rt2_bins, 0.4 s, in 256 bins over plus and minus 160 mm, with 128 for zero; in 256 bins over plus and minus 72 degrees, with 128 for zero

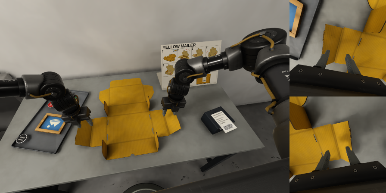R 488 -229 87, 0 7 -100, -5 -100 -7, 50. L 511 220 88, 0 -6 -100, -5 -100 6, 50. Base. Head -12 50. Camera 126 -15 710, 63 -13 -77, -20 -98 0

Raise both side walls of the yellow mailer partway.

0 126 101 91 128 128 128 139 129 155 92 128 128 128 138 128 128 128 128 128
